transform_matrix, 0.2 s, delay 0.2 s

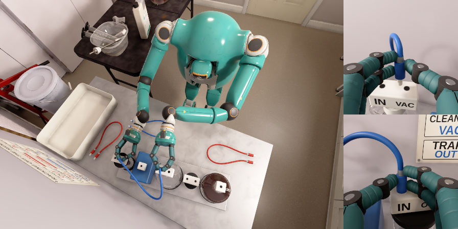R 726 -212 191, 100 -1 -2, -1 -100 4, 6, tips 0 -11 143, 12 11 146, -12 13 147. L 703 10 310, 97 22 -5, 22 -98 -5, 8, tips 0 12 145, 12 -12 147, -12 -14 147. Base. Camera 746 148 1006, -35 -24 -90, -37 92 -10
right matrix: 0.019 -0.014 1.000 0.726 0.037 -0.999 -0.015 -0.212 0.999 0.037 -0.018 0.191; gripper: 0.006; thumb: 0.000 -0.011 0.143; index: 0.012 0.011 0.146; middle: -0.012 0.013 0.147
left matrix: 0.062 0.217 0.974 0.703 -0.035 -0.975 0.219 0.010 0.997 -0.047 -0.053 0.310; gripper: 0.008; thumb: 0.000 0.012 0.145; index: 0.012 -0.012 0.147; middle: -0.012 -0.014 0.147
base: 0.000 0.000 0.000

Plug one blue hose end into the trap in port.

right matrix: 0.034 -0.016 0.999 0.730 0.037 -0.999 -0.018 -0.213 0.999 0.038 -0.033 0.189; gripper: 0.000; thumb: 0.000 0.027 0.113; index: 0.012 -0.023 0.124; middle: -0.012 -0.024 0.124
left matrix: 0.064 0.217 0.974 0.705 -0.035 -0.975 0.219 0.010 0.997 -0.048 -0.055 0.308; gripper: 0.000; thumb: 0.000 -0.009 0.134; index: 0.012 0.004 0.139; middle: -0.012 0.005 0.139
